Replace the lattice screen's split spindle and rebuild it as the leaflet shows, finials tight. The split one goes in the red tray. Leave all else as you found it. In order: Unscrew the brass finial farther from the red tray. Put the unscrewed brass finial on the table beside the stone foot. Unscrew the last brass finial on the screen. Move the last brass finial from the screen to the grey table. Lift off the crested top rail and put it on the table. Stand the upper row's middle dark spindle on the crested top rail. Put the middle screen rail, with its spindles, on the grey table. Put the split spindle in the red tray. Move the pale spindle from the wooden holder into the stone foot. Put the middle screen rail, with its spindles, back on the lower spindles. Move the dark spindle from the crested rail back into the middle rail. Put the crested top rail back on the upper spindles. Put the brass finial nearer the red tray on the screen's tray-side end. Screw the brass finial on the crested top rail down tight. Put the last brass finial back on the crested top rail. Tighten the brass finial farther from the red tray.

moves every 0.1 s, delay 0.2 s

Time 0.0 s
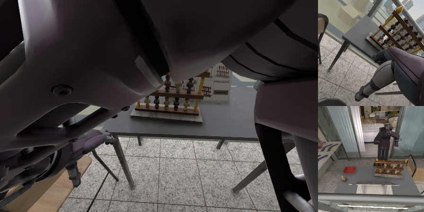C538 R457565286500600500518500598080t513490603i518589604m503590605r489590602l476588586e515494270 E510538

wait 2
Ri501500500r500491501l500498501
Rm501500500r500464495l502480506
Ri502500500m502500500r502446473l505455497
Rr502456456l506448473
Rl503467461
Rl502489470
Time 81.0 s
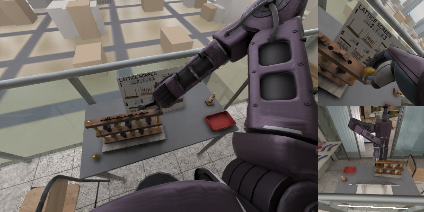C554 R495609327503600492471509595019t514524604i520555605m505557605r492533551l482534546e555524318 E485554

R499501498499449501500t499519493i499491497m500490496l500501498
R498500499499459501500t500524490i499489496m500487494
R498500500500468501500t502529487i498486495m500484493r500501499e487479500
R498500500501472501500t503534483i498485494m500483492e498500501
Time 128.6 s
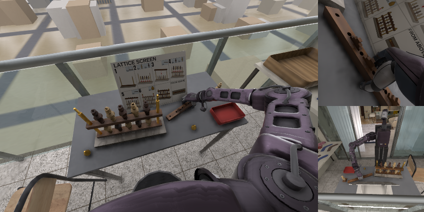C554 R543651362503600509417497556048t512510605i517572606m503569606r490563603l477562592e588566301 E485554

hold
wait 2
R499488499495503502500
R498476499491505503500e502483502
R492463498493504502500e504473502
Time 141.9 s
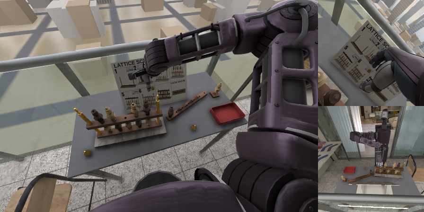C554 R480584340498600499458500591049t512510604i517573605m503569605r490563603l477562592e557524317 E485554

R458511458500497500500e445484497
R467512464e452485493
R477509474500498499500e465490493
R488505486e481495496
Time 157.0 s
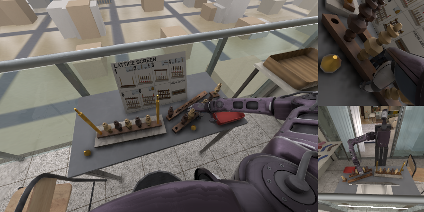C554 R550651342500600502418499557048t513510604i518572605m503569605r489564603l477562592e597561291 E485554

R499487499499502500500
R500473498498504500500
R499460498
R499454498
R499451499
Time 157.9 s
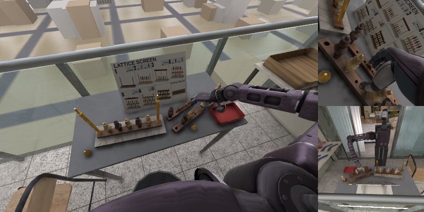C554 R550625342500600500420500560048t513510604i518572605m503569605r489564603l477562592e604552281 E485554

R444480504
R438484504500502500500
R437485504500503500500
R437486504500504501500
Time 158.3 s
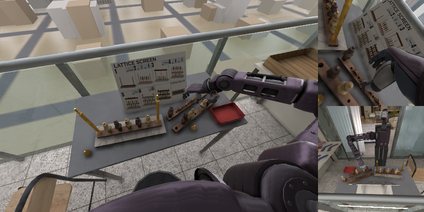C554 R537614343500600500420500559048t513510604i518572605m503569605r489564603l477562592e600550288 E485554

R437487503500505501500e461494540
R437488501500507500500e455492539
R437490498500508500500e453495535
R438495490500507501500e452500530
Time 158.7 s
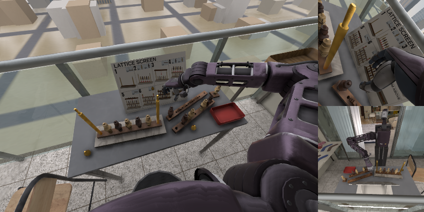C554 R507607345500600500423500564048t513510604i518572605m503569605r489564603l477562592e586548305 E485554

R440501482500506501500
R445507472501505500500
R452514463500504500500
R457517458e453510512
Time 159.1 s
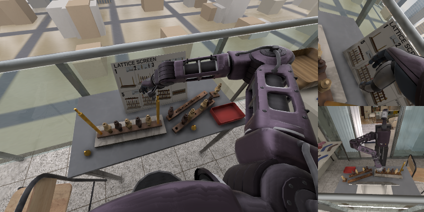C554 R485604343500600499429500570048t513510604i518572605m503569605r489564603l477562592e564547319 E485554

R462519458500501501500e453511508
R469516465501501500500
R478511474e469506502
R488506485e483500501
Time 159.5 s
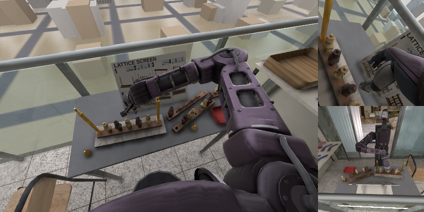C554 R463611326500600500433500574048t513510604i518572605m503569605r489564603l477562592e544552325 E485554

hold
hold
hold
hold
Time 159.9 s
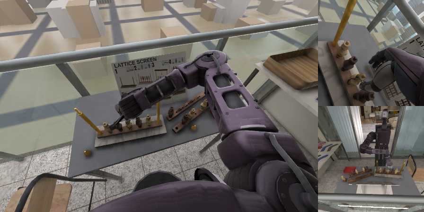C554 R457615319500600500433500574048t513510604i518572605m503569605r489564603l477562592e535554325 E485554

hold
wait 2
R500511499500501500500
R499522498
R499530498500501500500
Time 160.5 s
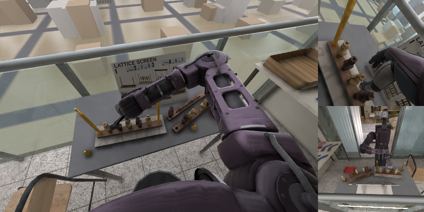C554 R457615319500600500433500574048t513510604i518572605m503569605r489564603l477562592e535554325 E485554

R499533499
R500530499e498518497
R500523499
R499512499
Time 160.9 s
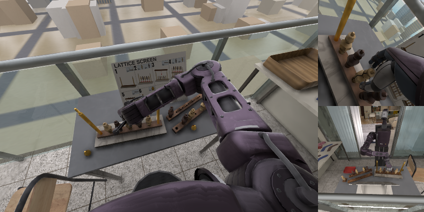C554 R457624319500600500434500575048t513510604i518572605m503569605r489564603l477562592e534563324 E485554

hold
hold
hold
Rt500513500i500488500m500488500
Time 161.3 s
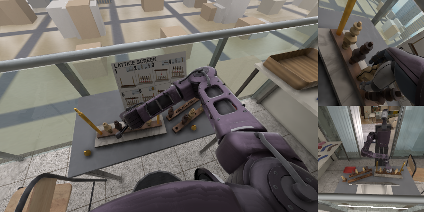C554 R457633318500600500434500575048t513510604i518572605m503569605r489564603l477562592e534566323 E485554

Ri500486500
Rm500491500
Rt500505500
Rt500508499i499495499m500495499
Rt499511498i499493499m501493498
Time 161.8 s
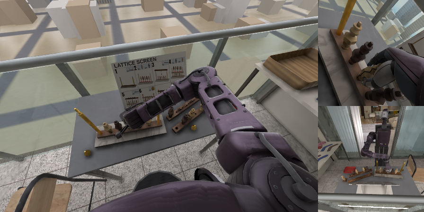C554 R457632318500600500434500575028t513519605i518560606m503560606r489564603l477562592e534566323 E485554

Rt499515497i499491498m501492498
Rt500518496i499490498m501491497
Rt501521495i500490498m500491497
Rt502523493i500489497m500490496
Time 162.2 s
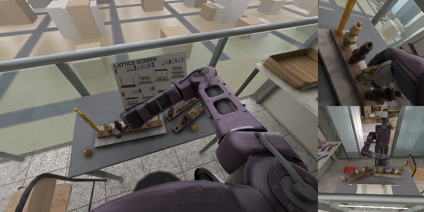C554 R457632319500600500434500575027t512519605i517559606m504559606r489564603l477562592e534566323 E485554

hold
hold
R499490501
R499479504
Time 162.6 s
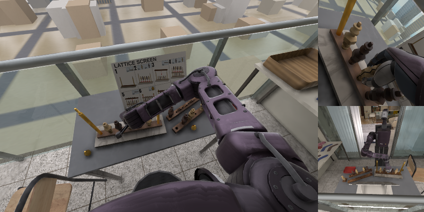C554 R457632318500600500434500575026t512520605i517559606m503559605r489564603l477562592e534566323 E485554

R496465513
R494456523500500499500t501505499i500498500m500498500e503463505
R492449530501500499500t502507498i500497499m500497499e502457504
R494446532501500499500t502510497i500496499m500496499
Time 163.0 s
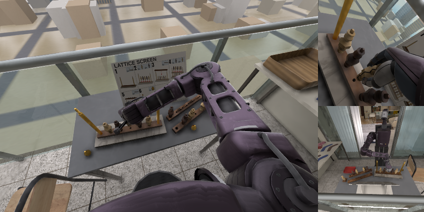C554 R457627320500600500434500575026t512520605i518559606m503559605r489564603l477562592e535561324 E485554

R503447532502501497500t501513496i500494499m500495498
R516451531504501495500t501516495i500492498m500493497
R534464526506501493500t500518495i500490498m500492497
R550477520507502491500e537477493
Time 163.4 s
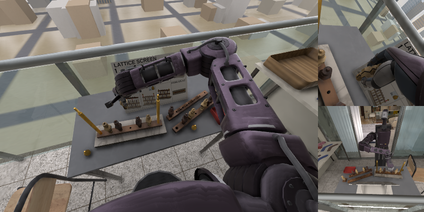C554 R455605333501600501434500575027t514520605i518560605m503559606r489564603l477562592e537543325 E485554

R560491512508502490500e542483490
R561500506508502489500t499504500i500496499m501498500
R561506503508502489500t498506500i499495499m501496500e540492486
R562508503508503489500t498509500i499493499m501495500e539492484
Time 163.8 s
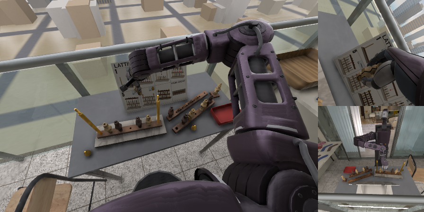C554 R475592344514598511436500577026t513521604i518560606m503559605r489564603l477562592e551534322 E485554

R563509502507503489500t499514499i499492499m501494499e542497481
R562509501507502489500t501517497i500492499m500493498e542505479
R562509501508502489500t503521494i500491498m500492496e543509476
R561509502508502489500e542514473
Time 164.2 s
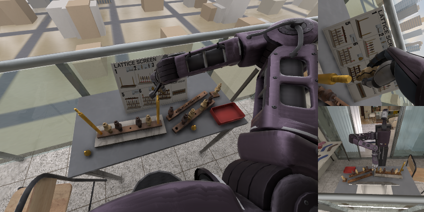C554 R502595347529593521439501579027t511519606i517558606m504559606r489564603l477562592e568532315 E485554

R563509503508503489500e543519468
R563509502508503489500t502505497i500498499m499498499
R562509502507502489500t502507496i500497498m499496499
R560511502507502489500t503510495i500496498m499495499
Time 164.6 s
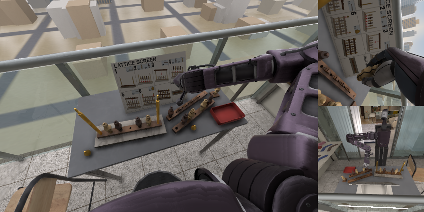C554 R525598348541586529441501581026t512520606i518559606m504559605r489564603l477562592e587538304 E485554

R560514501508502489500t502513495i500493497m499493498e531526456
R560518500508503489500t501515496i500491498m500492498
R558523499507503490500t499514496i500489498m501491497
R555528498507502490500
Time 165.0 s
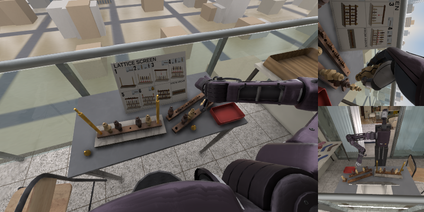C554 R552602349555575537444501583027t514520603i518560605m503559606r489564603l477562592e602548286 E485554

R552534496506502490500
R549540494506502491500
R544543493505501492500
R540543493505501492500
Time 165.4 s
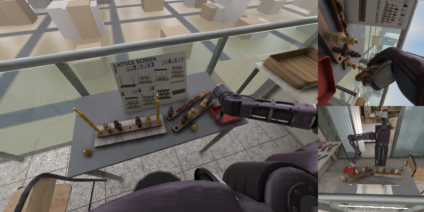C554 R580614349568561542447500585026t513520603i518558605m503558605r489564603l477562592e607553273 E485554

R532537494504501493500
R522527495503501495500e493508513
R511514497e497508503
hold
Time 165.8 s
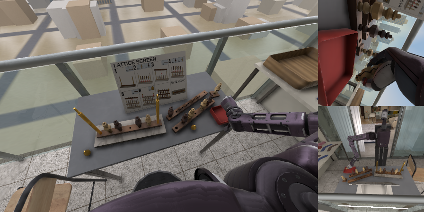C554 R597630347574551545448500586026t513519603i518558605m503558605r489564603l477562592e606555276 E485554

hold
hold
hold
hold
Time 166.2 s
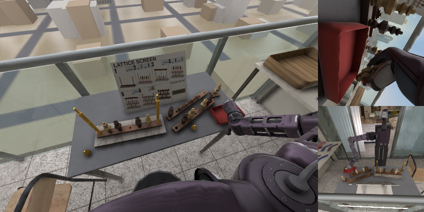C554 R601635346576548545449500586026t513519603i518558605m503558605r489564603l477562592e605557277 E485554

hold
R500499501
hold
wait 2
R498507502
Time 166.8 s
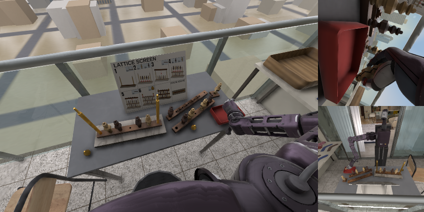C554 R601635346576548545449500586026t513519603i518558605m503558605r489564603l477562592e605557277 E485554

R498514504
R499516504
R499515502
R499514500
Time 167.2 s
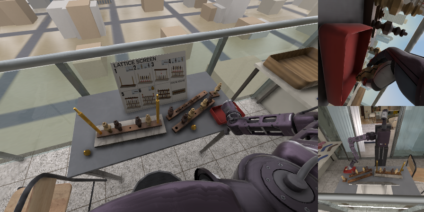C554 R601638347576548545449500586026t513519603i518558605m503558605r489564603l477562592e604559280 E485554

R499513499e495510505
R499508499e497507502
Re499503500
hold
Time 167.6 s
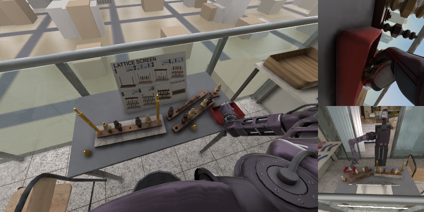C554 R601645347576548545449500586026t513519603i518558605m503558605r489564603l477562592e601563283 E485554

hold
Rt500493500i500507500m500507500
Rt501488500i500519499m500517499
Rt502487500i500520499
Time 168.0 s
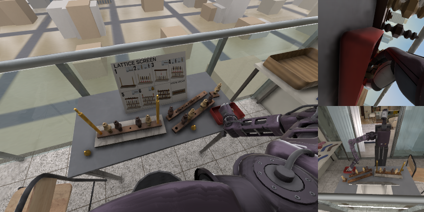C554 R601645347576548545449500586026t513519603i518558605m503558605r489564603l477562592e601564284 E485554

Rt501491501i500516499m500512500
Rt499498500i500501500m500500501
Rt498502501i500495501m500495501
Rt499503500
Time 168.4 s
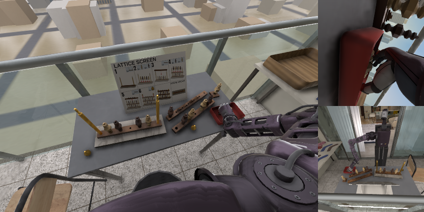C554 R601645347576548545449500586058t514507604i518579604m503575605r489564603l477562592e601564283 E485554

Rt499502501i500496501
hold
hold
hold
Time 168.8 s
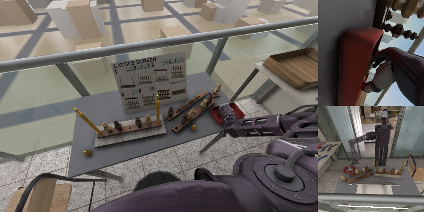C554 R601645347576548545449500586049t513509604i518573605m503570606r489564603l477562592e601564283 E485554

R499488500
R499476502499501501500
R502466509496507508500
R503463518493514517500
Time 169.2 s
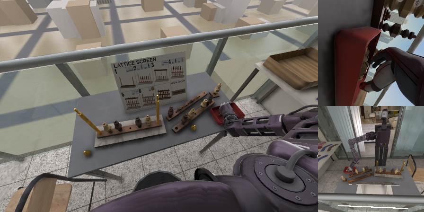C554 R601642347576548544449500586048t512509605i518572606m503569606r489564603l477562592e602563282 E485554

R501462532491519526500
R499464544491523532500
R496466552492524535500
R492470553495523535500
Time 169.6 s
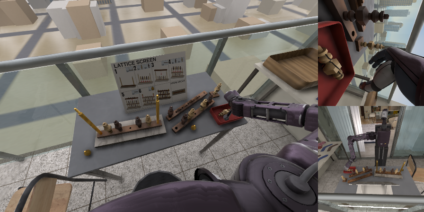C554 R602628357566572522470498595048t512509605i518572606m503569606r489564603l477562592e605555277 E485554

R488479551498524536500
R485491545500524535500
R486501534501519528500
R488506523502514520500
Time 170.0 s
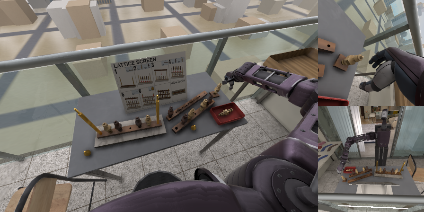C554 R598618378525597500505498600048t512510605i518572606m503569606r489564603l477562592e599554290 E485554

R493505510502508510500e490502512
hold
hold
R500500498500500500500
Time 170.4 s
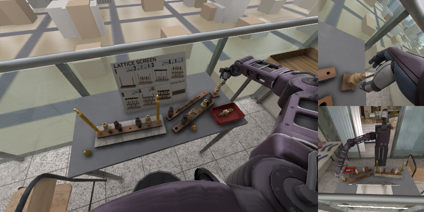C554 R593621387500600500523500597048t512510605i518572606m503569606r489564603l477562592e591556299 E485554

hold
R499500499
hold
hold
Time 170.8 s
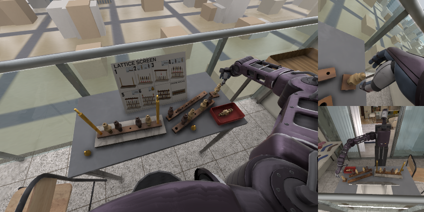C554 R593621387500600500523500597048t512510605i518572606m503569606r489564603l477562592e591556300 E485554

R499499497
hold
hold
hold
R499509499
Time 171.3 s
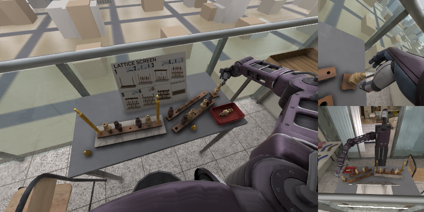C554 R593621386500600500523500597048t512510605i518572606m503569606r489564603l477562592e592556299 E485554

R499520500500501500500
R499529500
R499532499
R499529499
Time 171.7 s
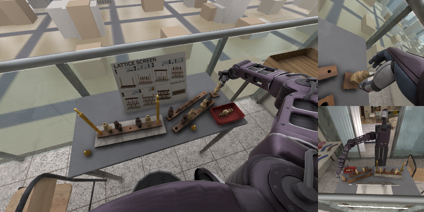C554 R593625386500600500523500597048t512510605i518572606m503569606r489564603l477562592e590558300 E485554

R499522499
R499512499
hold
hold
